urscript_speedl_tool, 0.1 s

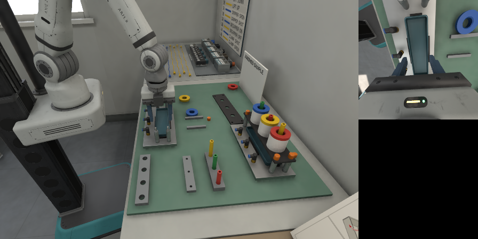R -82 419 584, 0 100 1, 100 0 8, 59. Base. Camera 1302, -2 59 80, 100 3 0

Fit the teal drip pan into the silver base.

speedl(in_tool([0.073, 0.203, -0.023, 0.01, 0.04, -0.06]), a=5)
rq_move(118)
set_base([0.000, 0.000, 0.00])
